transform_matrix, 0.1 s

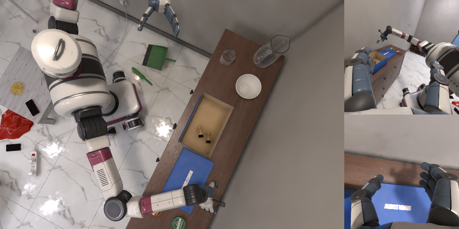R 524 -728 992, 42 -43 -80, -56 -82 15, 84, tips 0 -52 145, 23 50 147, 0 50 147, -23 50 147. L 507 52 1220, -34 -94 -6, -93 33 15, 126, tips 0 76 145, 23 -74 147, 0 -74 147, -23 -74 147. Camera 420 -374 1964, 4 10 -99, 95 -32 0
right matrix: 0.716 -0.558 0.419 0.524 -0.381 -0.816 -0.434 -0.728 0.585 0.151 -0.797 0.992; gripper: 0.084; thumb: 0.000 -0.052 0.145; index: 0.023 0.050 0.147; middle: 0.000 0.050 0.147; ring: -0.023 0.050 0.147
left matrix: 0.117 -0.933 -0.341 0.507 -0.106 0.330 -0.938 0.052 0.987 0.146 -0.060 1.220; gripper: 0.126; thumb: 0.000 0.076 0.145; index: 0.023 -0.074 0.147; middle: 0.000 -0.074 0.147; ring: -0.023 -0.074 0.147

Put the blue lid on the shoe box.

right matrix: 0.715 -0.559 0.420 0.524 -0.381 -0.816 -0.435 -0.728 0.586 0.151 -0.796 0.974
left matrix: 0.114 -0.932 -0.343 0.508 -0.106 0.332 -0.937 0.053 0.988 0.143 -0.061 1.202
